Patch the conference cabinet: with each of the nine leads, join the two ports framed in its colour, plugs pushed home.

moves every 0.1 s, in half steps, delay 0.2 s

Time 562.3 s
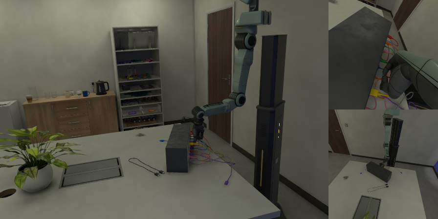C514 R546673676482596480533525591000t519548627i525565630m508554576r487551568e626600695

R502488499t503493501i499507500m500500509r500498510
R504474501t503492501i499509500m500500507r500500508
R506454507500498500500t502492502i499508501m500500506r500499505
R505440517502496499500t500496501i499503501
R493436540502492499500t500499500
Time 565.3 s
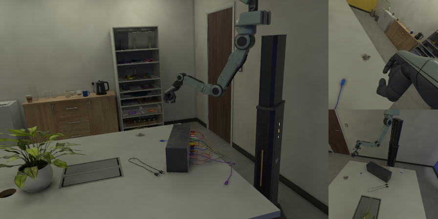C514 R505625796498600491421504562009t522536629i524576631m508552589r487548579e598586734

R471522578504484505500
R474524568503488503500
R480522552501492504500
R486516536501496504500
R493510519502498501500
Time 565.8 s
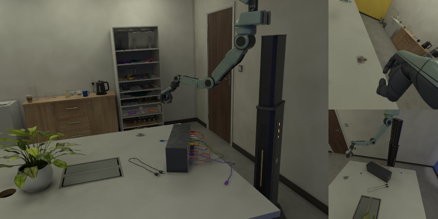C514 R497632817496600491413501549009t522536629i524576631m508552589r487548579e589573750

hold
hold
hold
hold
hold
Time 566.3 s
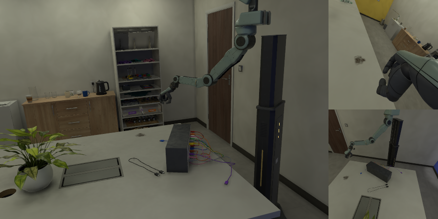C514 R496632819496600492413500549009t522536629i524576631m508552589r487548579e588571752

B500500505
B500500512
B500500520
B500500527
R497500497 B500500534
B500500540
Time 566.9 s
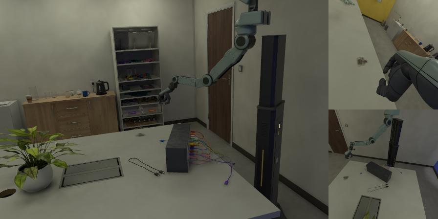C514 R491632812496600492411500545009t522536629i524576631m508552589r487548579e585571748

B500500546
B500500551
R499500498 B500500556
B500500560
R499500498500498500500 B500500563
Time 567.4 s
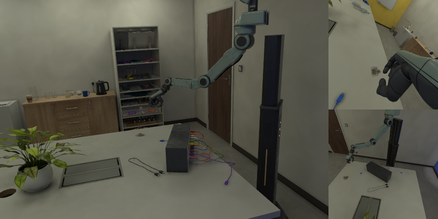C514 R469632777498600492404500527009t522536629i524576631m508552589r487548579e575571734

B500500564
B500500565
B500500566
B500500565
B500500564
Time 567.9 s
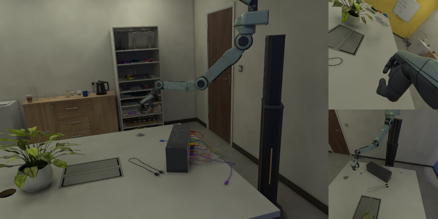C514 R454632733500600491400500504009t522536629i524576631m508552589r487548579e566571713

B501500562
B501500558
B500500554
B500500549
B500500544
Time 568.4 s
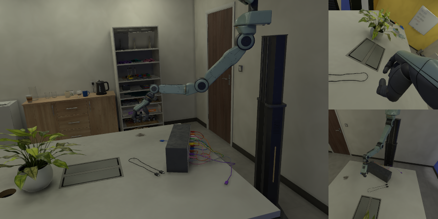C514 R449632684502600492402500480009t522536629i524576631m508552589r487548579e562571692

B500500538
R501500502 B500500531
B500500524
R499500504 B500500517
R499500504498502501500 B500500509
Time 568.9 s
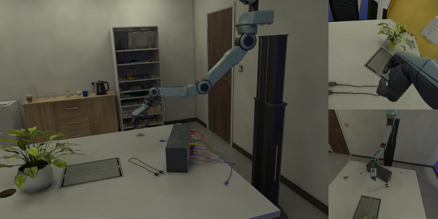C514 R452632652503600492406500465009t522536629i524576631m508552589r487548579e563571679

hold
hold
hold
hold
hold
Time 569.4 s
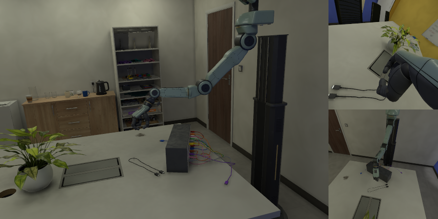C514 R453632649503600492407500464009t522536629i524576631m508552589r487548579e563571678

R500502500
R500508500e500508500
R500516500e500520500
R500528500e500530500
R500536500e500538500
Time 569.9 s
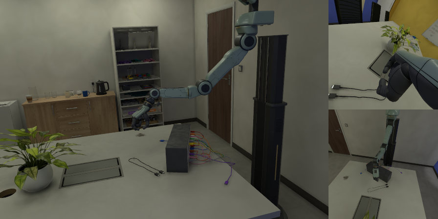C514 R453635649503600492407500464009t522536629i524576631m508552589r487548579e563573678

R500544500e500542500
R500552500e500542500
R500550500e500540500
R500540500e500540500
R500538500e500540500
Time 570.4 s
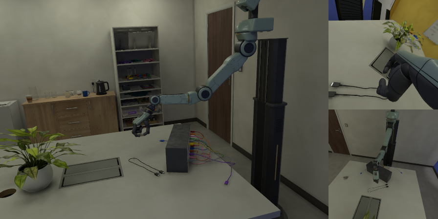C514 R453647649503600492407500464009t522536629i524576631m508552589r487548579e563584678

R500540500e500540500
R500540500e500540500
R500538500e500540500
R500536500e500540500
R500540500e500540500
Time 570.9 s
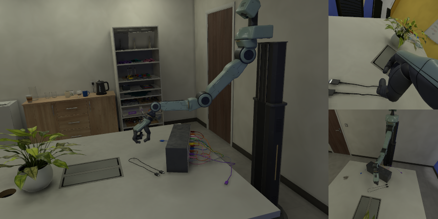C514 R453659649503600492407500464009t522536629i524576631m508552589r487548579e563595678

R500542500e500540500
R500538500e500540500
R500538500e500540500
R500540500e500540500
R500540500e500540500
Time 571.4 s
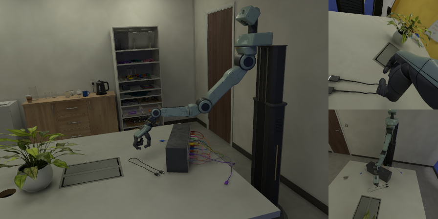C514 R453671649503600492407500464009t522536629i524576631m508552589r487548579e563606678

R500538500e500540500
R500538500e500540500
R500538500e500540500
R500538500e500540500
R500540500e500540500
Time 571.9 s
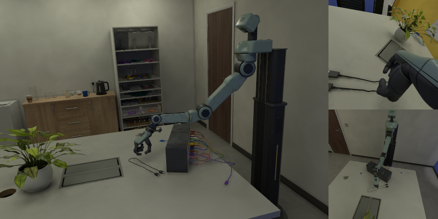C514 R453682649503600492407500464009t522536629i524576631m508552589r487548579e563617678

R500538500e500542500
R500530500e502544499
R500518500e502532499
R502508499
hold
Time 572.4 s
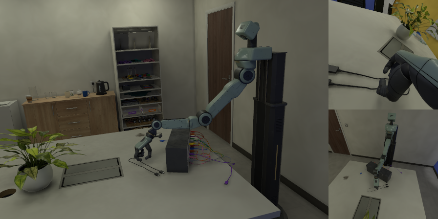C514 R453690649503600491407500464009t522536629i524576631m508552589r487548579e563628678

hold
R500502500
hold
Rt500501500i500499500
R502506493i500498499
R504514484t501506498i501494498m500500498r500500498
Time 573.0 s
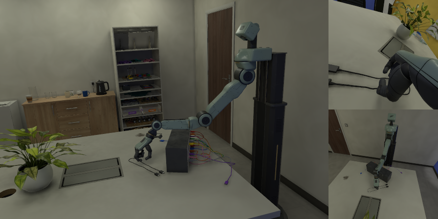C514 R453690649503600492407500464009t522536629i524576631m508552589r487548579e563628678

R506530477t500501500i500499500m499500500r500500501
R507544473t500503499i500497499r500501500
R504544480t499497501i499502501m500500501r500500501
R502534491t500499501m500500501
R501520498
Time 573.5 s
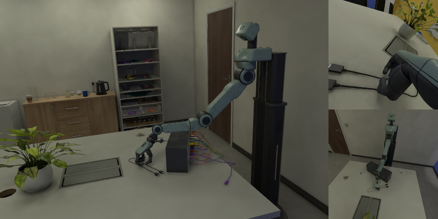C514 R454699644504600492407500464005t522539628i524573630m508552589r487549579e563628675

hold
hold
hold
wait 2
R500502500
R500504500
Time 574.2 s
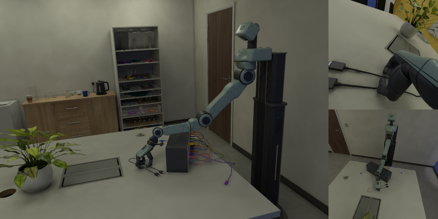C514 R454701643503600492407500464006t522538629i524574631m508552590r487548580e563628675

R500506500
R500506500t500503500i501497500
Rt500505500i501495500
hold
Rt500503500i500495500
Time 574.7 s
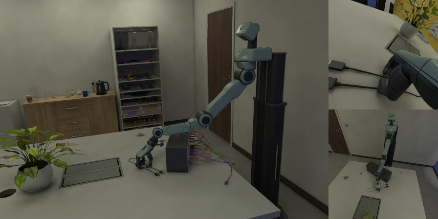C514 R454701643503600492407500464002t523541629i524572631m508552590r487548580e562627675

R502506501t500502500i500495500
Rt499502500
Rt500503500i501496500
Rt500503501i501496501
R502506499t500503500i500496500
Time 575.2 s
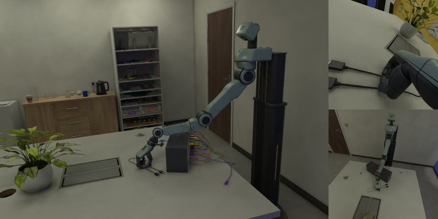C514 R454702644503600491407499464000t522546628i525564630m508552589r487548580e562627675

Rt500504501i500496500
Rt500504500i500499500
Rt501505497i501494497m500500499r500500499
Rt502514492i503486491m500500497r500500497
Rt503521487i504480486m500500496r500500496
R502506499t503522487i504480486m500500496
Rm500500496r500500497
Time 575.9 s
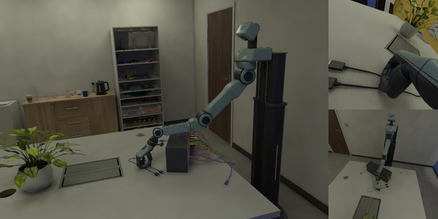C514 R454701644503600491407499464000t522547629i525563631m508552587r487548577e562627675

Rt503521486m500500496r500500497
Ri504480485m500500496r500500497
Rm500500496r500501497
Rm500500496r500501497
R502500499m500500496r500501497e500492500
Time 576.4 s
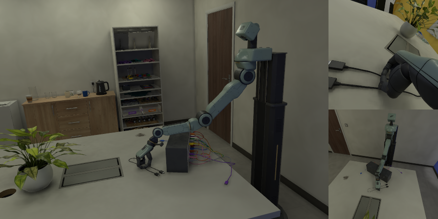C514 R454701644503600492407499464000t523547629i525563631m508552581r487548573e562627675

R502488499m500501497r500501497e500482500
R500474500e500470500
R500462500m500502499r500501498e500462500
R500452500r500502499e500460500
R500448500e502462499
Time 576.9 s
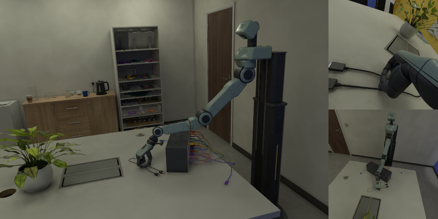C514 R454696644503600492407500464000t523547629i525563631m508553576r487550568e562621675

R500454500e502462499
R500460500e500460500
R500460500e500460500
R500460500e500460500
R500462500e500460500
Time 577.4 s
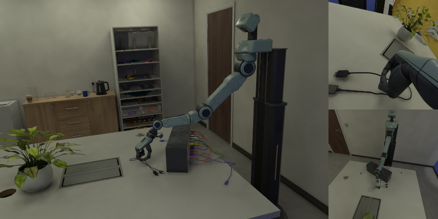C514 R454684644503600492407500464000t523547629i525563631m508554576r487552567e563611675

R500462500e500460500
R500462500e500460500
R500460500e500460500
R500460500e500460500
R500460500e500460500
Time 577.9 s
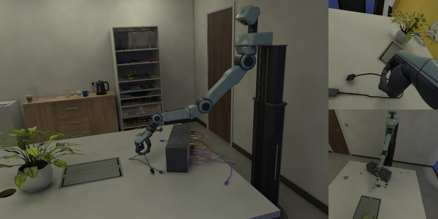C514 R454672644503600492407500464000t523548629i525563631m508554576r487552567e563600675

R500460500e500460500
R500462500e500460500
R500462500e500460500
R500460500e500460500
R500460500e500460500
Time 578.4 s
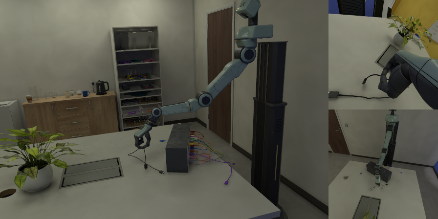C514 R454662644503600492407500464000t523547629i525563631m508554576r487552567e563588675

R500462500e500460500
R500470500e498458501
R500480500e498464499
Re500482500
hold
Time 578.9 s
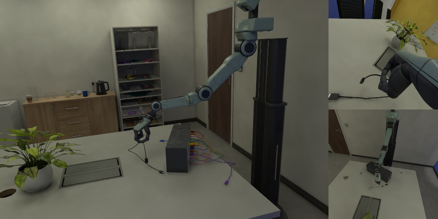C514 R454653644503600492407500464000t523547629i525563631m508554576r487552567e562577675

R500498500
hold
hold
hold
hold
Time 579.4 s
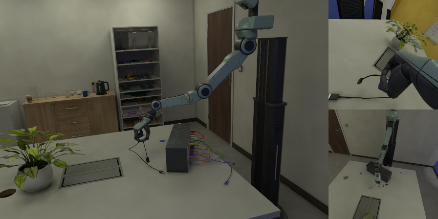C514 R454652644503600492407500464000t523547629i525563631m508554576r487552567e562577675

hold
hold
hold
hold
hold
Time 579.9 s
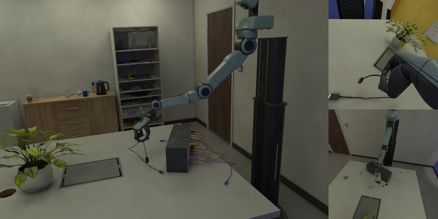C514 R454652644503600492407500464000t523547629i525563631m508554576r487552567e562577675

hold
hold
hold
hold
hold
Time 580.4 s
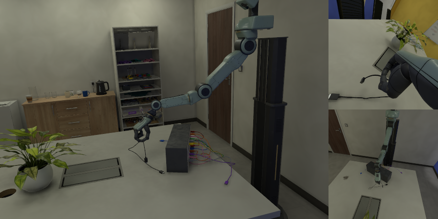C514 R454652644503600492407500464000t523548629i525563631m508554576r487552567e562577675

hold
hold
hold
hold
hold
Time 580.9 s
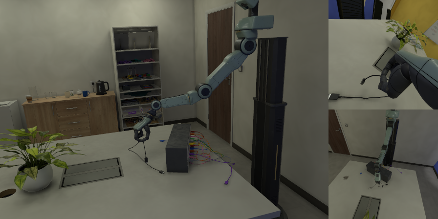C514 R454652644503600492407500464000t523548629i525563631m508554576r487552567e562577675

hold
hold
hold
hold
hold
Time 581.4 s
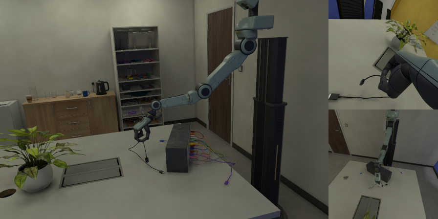C514 R454652644503600492407500464000t523547629i525563631m508554576r487552567e562577675

hold
hold
hold
hold
hold
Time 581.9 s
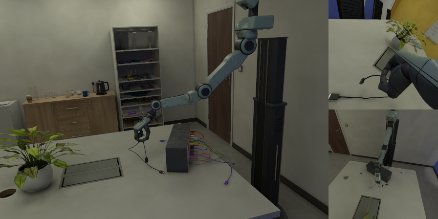C514 R454652644503600492407500464000t523547629i525563631m508554576r487552567e562577675

hold
hold
hold
hold
hold
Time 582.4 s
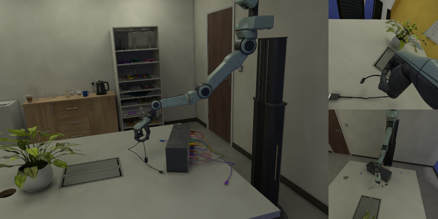C514 R454652644503600492407500464000t523548629i525563631m508554576r487552567e562577675

hold
hold
hold
hold
hold
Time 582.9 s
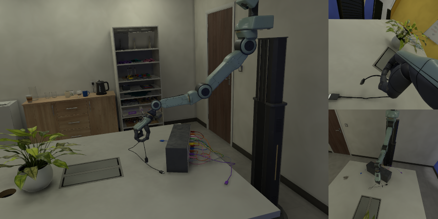C514 R454652644503600492407500464000t523548629i525563631m508554576r487552567e562577675

R503474497500504500500
R508448491498506501500
R512430484498508501500
R517422478499508498500
R521416471499508498500
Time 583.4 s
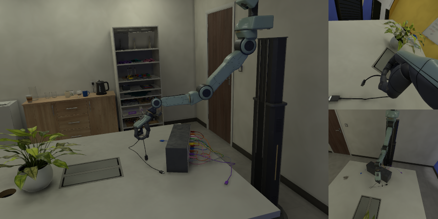C514 R455645642502600491406499467000t523547629i525563631m508554576r487552567e567581674

R523416466499508498500
R527418463499508498500
R529418458499506498500
R533416455499506498500
R532414453498508499500
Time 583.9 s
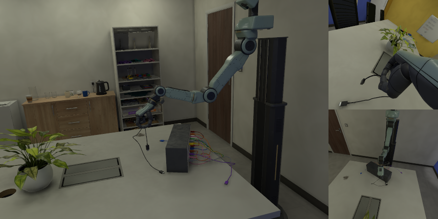C514 R462622633502599489403499475000t523547629i525563631m508554576r487552567e571584669

R532416453498508499500
R532416453499508498500
R530416454499506498500
R531414455499506498500
R528414460499508498500
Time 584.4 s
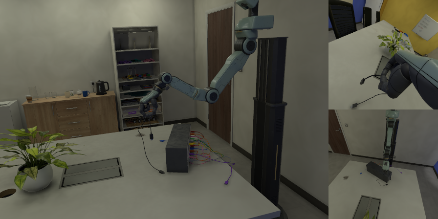C514 R471598621501599488402499483000t523547629i525563631m508554576r487552567e571582661

R525416463499508498500
R520416469499508498500
R518416476499506498500
R511416482498506499500
R507416489498508499500
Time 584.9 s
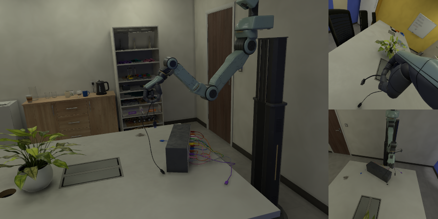C514 R478572610500599487400499490000t523548629i525563631m508554576r487552567e566574652

R503422491499506498500
R502432487499504498500
R501440483500506500500
R502446479500510500500
R504456470500512500500
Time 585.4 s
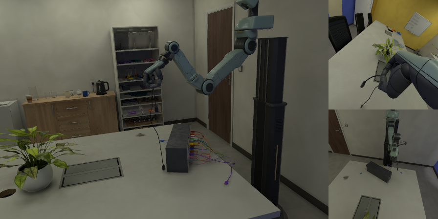C514 R479552606500599485400500497000t523548629i525563631m508554576r487552567e559562646

R506468465498514501500
R509480460498518501500
R510488455498520501500
R514496448498520501500
R516498443499522502500
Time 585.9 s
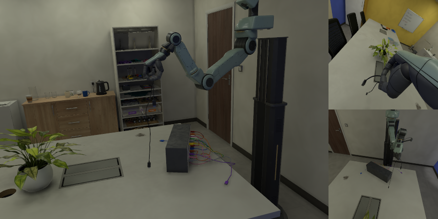C514 R481544597498599484401500510000t523548629i525563631m508554576r487552567e559554636

R522500439499524502500
R525500436498524501500
R524498434498524501500
R524498434498522501500
R525500438498522501500
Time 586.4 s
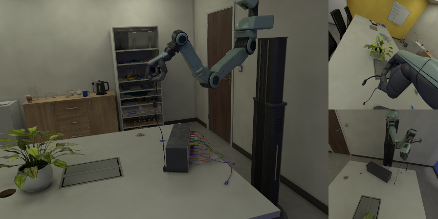C514 R487544579493598483406500534000t523548629i525563631m508554576r487552567e566549623

R525500445499522502500
R523508451499522502500
R523516458498520501500
R521530465498518501500
R518540470498516501500
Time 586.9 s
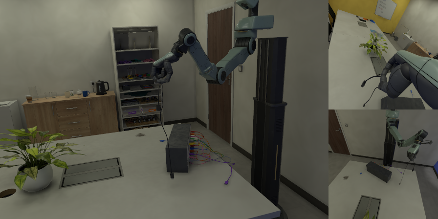C514 R492545565489598484414499552000t523548629i525563631m508554576r487552567e573543613

R517550474498512501500
R517558478498510501500
R512564486498508501500
R508560491
R505536496499502498500
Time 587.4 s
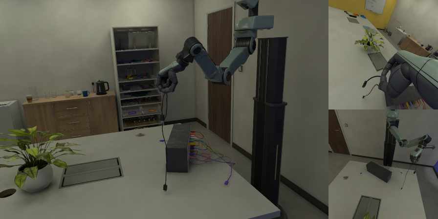C514 R497561557486598484422500563000t523548629i525563631m508554576r487552567e578547610

R502510499
R500498500
hold
hold
hold
